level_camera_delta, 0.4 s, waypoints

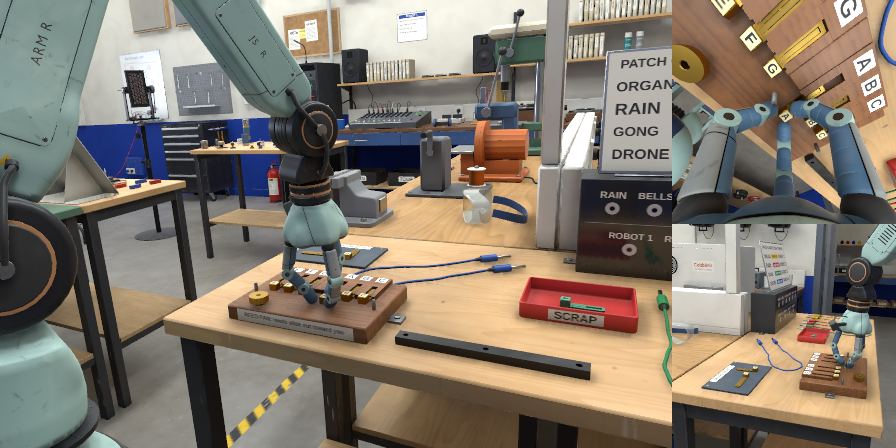R -38 292 701, 4 100 7, 100 -4 -5, 20, tips 0 -17 146, 15 9 146, -17 10 147. Base. Camera 332, -2 25 97, 100 6 0

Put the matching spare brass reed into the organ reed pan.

R490487479495493502501t500500500i500500501m500500500 B500500500
